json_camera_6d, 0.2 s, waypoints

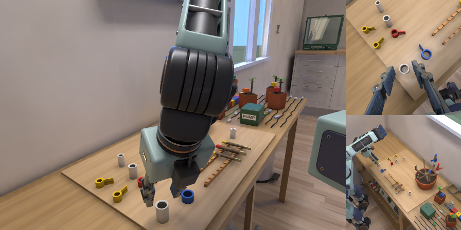R -20 155 437, -16 68 71, 91 -17 37, 45. Camera 376, -4 -94 -33
{"arm": {"position": [-0.020, 0.155, 0.437], "rotation": [-0.373, -0.711, 0.596, 0.914, -0.172, 0.366], "gripper": 0.045}}

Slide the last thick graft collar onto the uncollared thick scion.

{"arm": {"position": [-0.020, 0.168, 0.441], "rotation": [-0.372, -0.711, 0.596, 0.915, -0.172, 0.366], "gripper": 0.045}}
